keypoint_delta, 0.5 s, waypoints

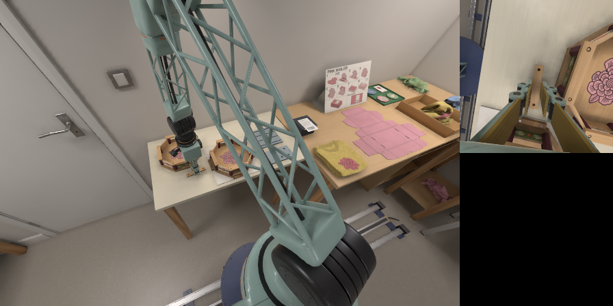R -190 781 512, 0 100 0, -48 0 88, 19. Camera 807, 0 78 63, 100 0 0

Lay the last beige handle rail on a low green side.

R544416520483499513514499485
